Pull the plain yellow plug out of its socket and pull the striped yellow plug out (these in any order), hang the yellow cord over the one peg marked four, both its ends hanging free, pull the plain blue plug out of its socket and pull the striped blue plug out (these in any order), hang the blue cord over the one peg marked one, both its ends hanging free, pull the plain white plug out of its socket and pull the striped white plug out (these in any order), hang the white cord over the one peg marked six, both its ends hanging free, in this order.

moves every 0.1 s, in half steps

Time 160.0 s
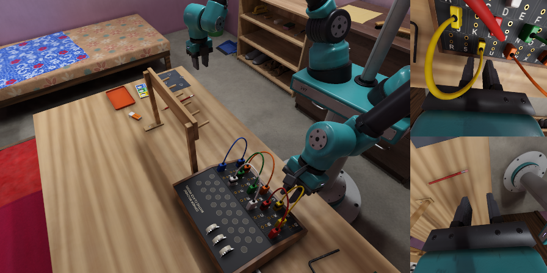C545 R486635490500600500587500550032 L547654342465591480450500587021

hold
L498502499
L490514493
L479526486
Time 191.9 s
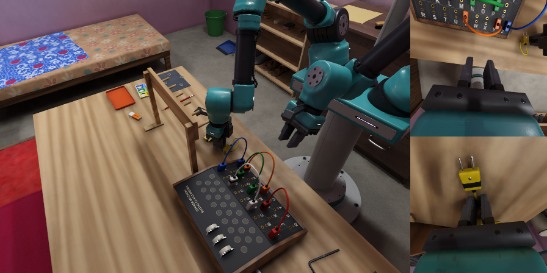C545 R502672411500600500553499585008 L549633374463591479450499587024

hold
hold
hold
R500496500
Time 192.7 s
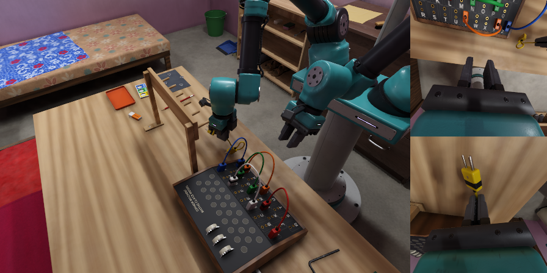C545 R506660410500600500563500578003 L549633374463591479450499587024

R529414492500524500500
R529412492501526498500
R530408490501528498500
R531406492500530500500
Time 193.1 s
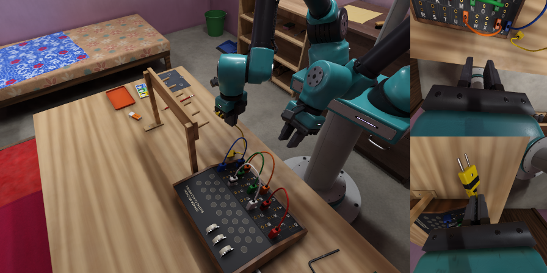C545 R512640408500600500577500563003 L549633374463591479450499587024

R523420507500530500500
R512440524500526500500
R489494545501516498500
R470540562
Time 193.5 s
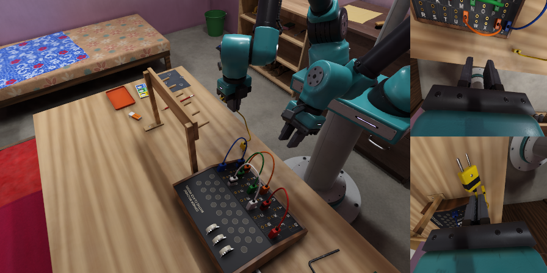C545 R512633415500600500587500550003 L549633374463591479450499587024

R460564570
R463562566
R463564564
R466560561
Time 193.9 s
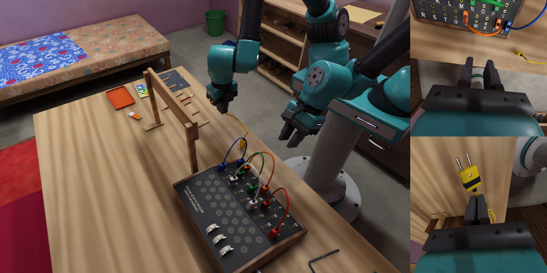C545 R504647430501600500587499550003 L549633374463591479450499587024

R466560561
R468558555
R468560555
R468558555
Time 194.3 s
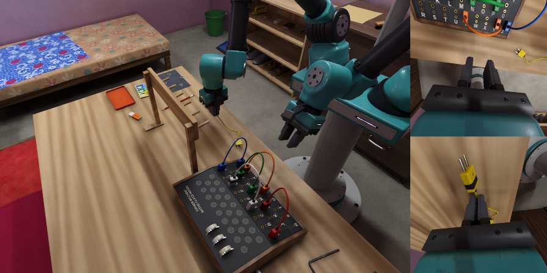C545 R497660442501600500587499550003 L549633374463590479450499587024

R471552550
R475546543
R477542537
R483534531
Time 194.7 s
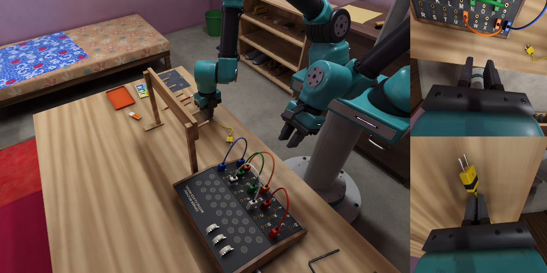C545 R492670451501600500587499550003 L549633374463591479450499587024

R491518516
R496506505
hold
hold
hold
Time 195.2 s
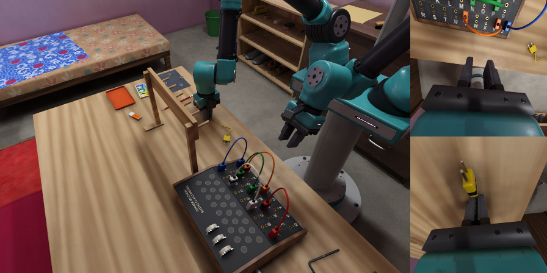C545 R491672453500600500587500550003 L549633374463591479450499587024

R500500500500500500523
hold
hold
hold
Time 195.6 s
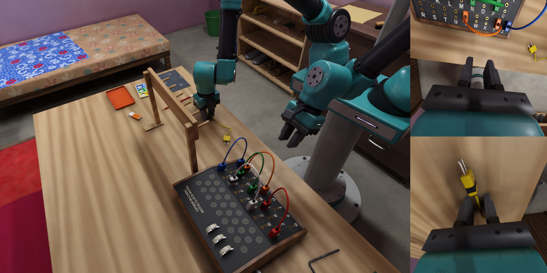C545 R491672453500600500587500550026 L549633374463591479450499587024

hold
hold
R501488498
R503470497
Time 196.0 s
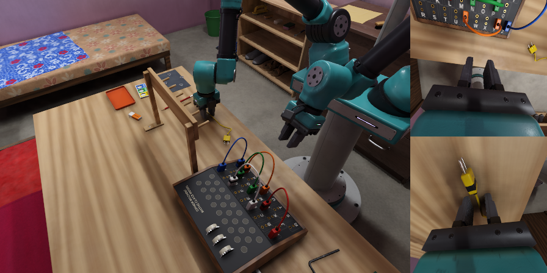C545 R491670452500600500587500550026 L549633374463591479450499587024

R508458486
R516458471
R525468457
R529482448
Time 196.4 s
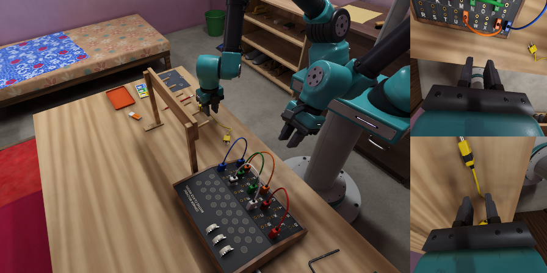C545 R495662445500600500587500550026 L549633374463591479450499587024

R529494450
R524496461
R516496473
R508498486
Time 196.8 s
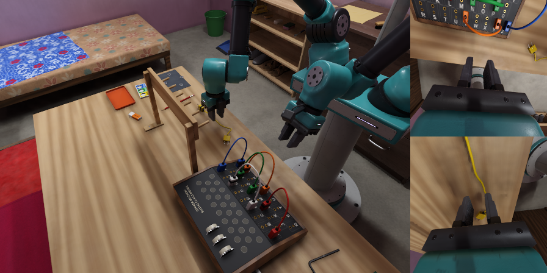C545 R500661437500600500587500550026 L549633374463591479450499587024

hold
hold
hold
R503510503500494500500
R507520506500486500500
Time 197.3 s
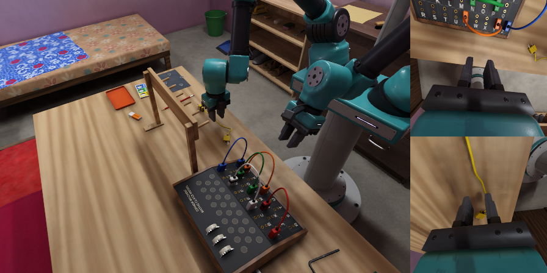C545 R500662437500600500586500552026 L549633374463591479450499587024

R508526508500480500500
R510528509500480500500
R509528507500484500500
R505526505500488500500
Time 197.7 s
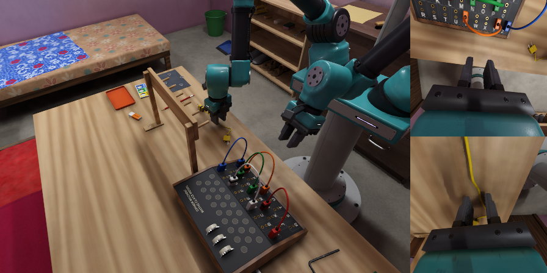C545 R502668439500600500578499563026 L549633374463591479450499587024

R503524503498492499500
R502522501
R500514500
hold
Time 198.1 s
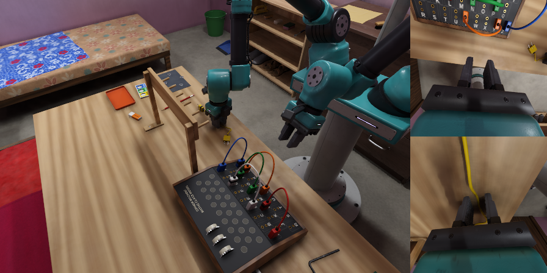C545 R503672439501600500575500566026 L549633374463591479450499587024

R498500499499500502474
hold
R500500500
hold
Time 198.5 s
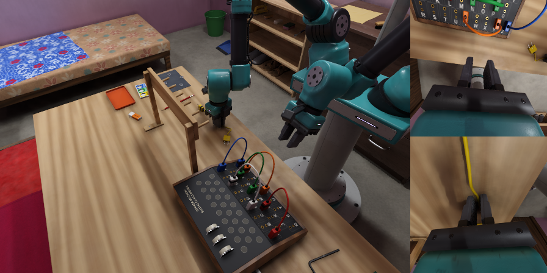C545 R502672439500600500576500566008 L549633374463591479450499587024

hold
hold
R500496500
R500474500
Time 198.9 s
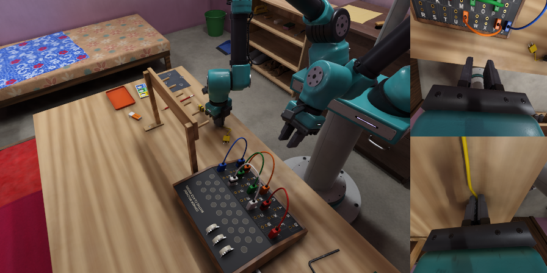C545 R503672439500600500576500566003 L549633374463591479450499587024

R500446500
R500426500
R498416499
R491414495499502502500
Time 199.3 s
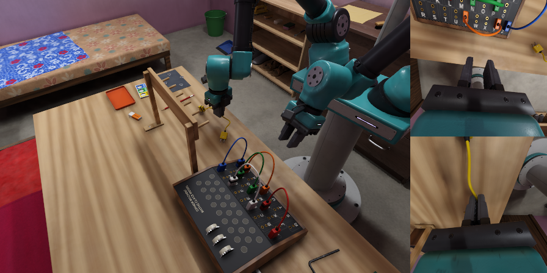C545 R502657439500600499576501566003 L549633374463591479450499587024

R484412491499504504500
R477418487496506507500
R468420481493510510500
R459424476490512512500
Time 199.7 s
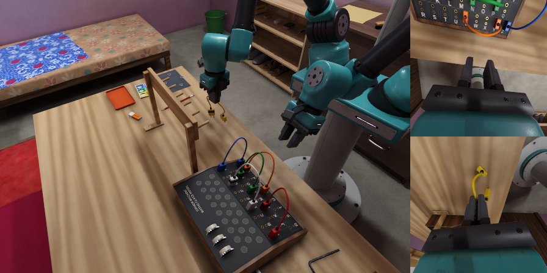C545 R497639437494600496578507562003 L549633374463591479450499587024

R451426474490514514500
R450430471489514516500
R452434472489514516500
R458444478490512514500
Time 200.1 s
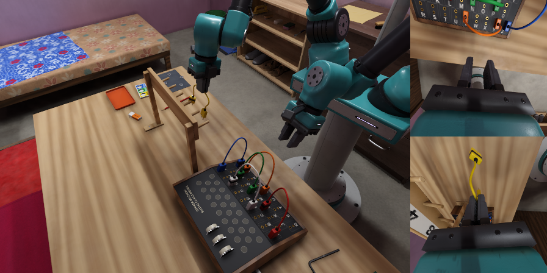C545 R487623430483598490583520552003 L549633374463591479450499587024

R467456484493508510500
R482474491496504505500
R493492496
hold
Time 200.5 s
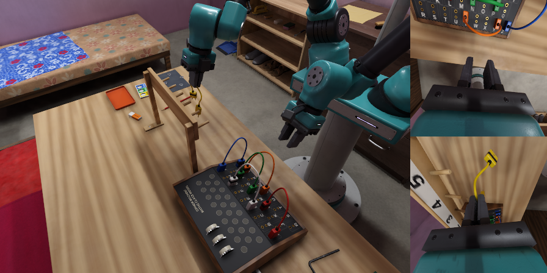C545 R482617428478597487584526548003 L549633374463591479450499587024

hold
hold
hold
hold
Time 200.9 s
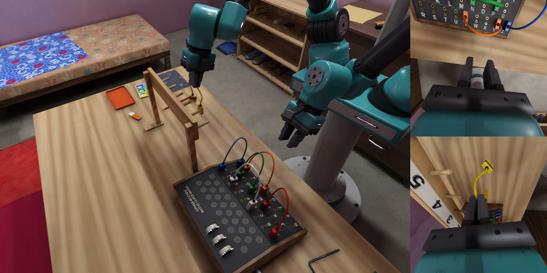C545 R482617428478597487584526548003 L549633374463591479450499587024

hold
hold
hold
hold
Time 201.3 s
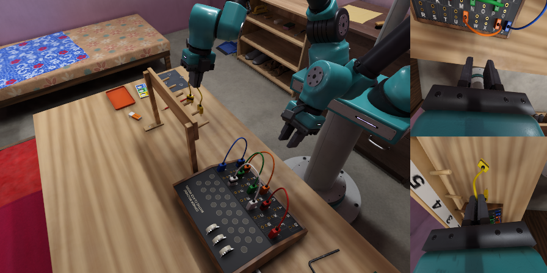C545 R482617428478597487584526548003 L549633374463591479450499587024

hold
hold
hold
hold
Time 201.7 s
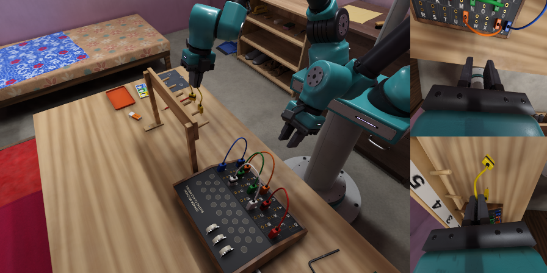C545 R482617428478597487584526548003 L549633374463591479450499587024

hold
hold
hold
hold
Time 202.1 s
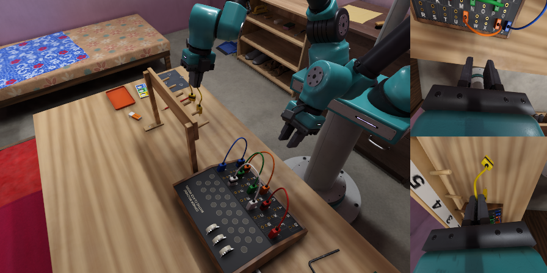C545 R482617428478597487584526548003 L549633374463591479450499587024

hold
hold
hold
hold
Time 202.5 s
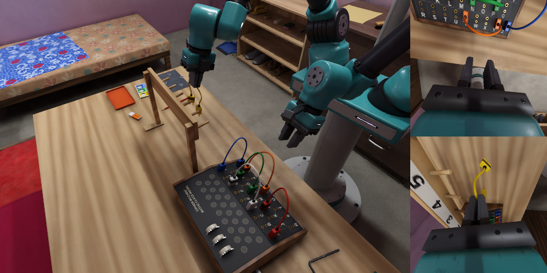C545 R482617428478597487584526548003 L549633374463591479450499587024

hold
hold
hold
hold
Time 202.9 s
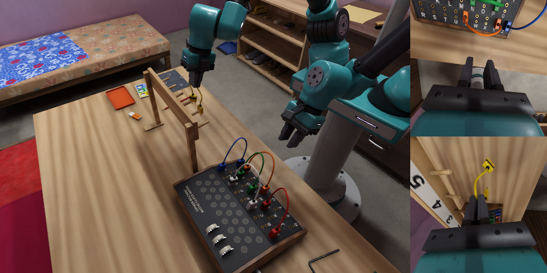C545 R482617428478597487584526548003 L549633374463591479450499587024

hold
hold
hold
hold
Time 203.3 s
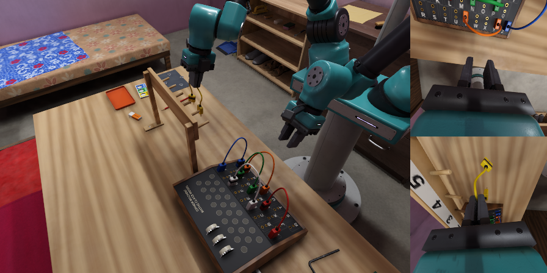C545 R482617428478597487584526548003 L549633374463591479450499587024

hold
hold
hold
hold
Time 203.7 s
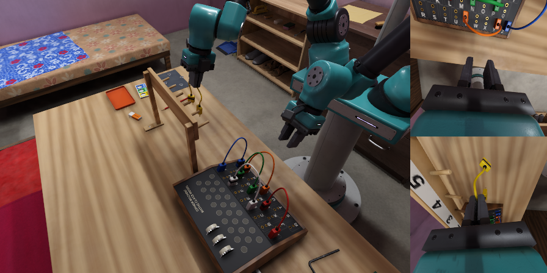C545 R482617428478597487584526548003 L549633374463591479450499587024

hold
hold
hold
hold
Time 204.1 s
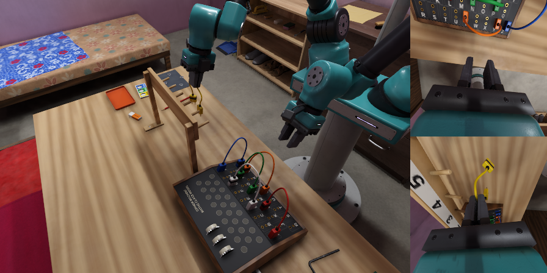C545 R482617428478597487584526548003 L549633374463591479450499587024

hold
hold
hold
hold
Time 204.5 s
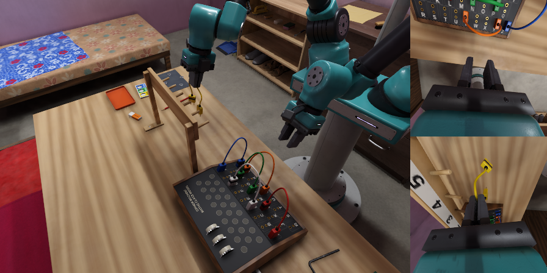C545 R482617428478597487584526548003 L549633374463591479450499587024

hold
hold
hold
hold
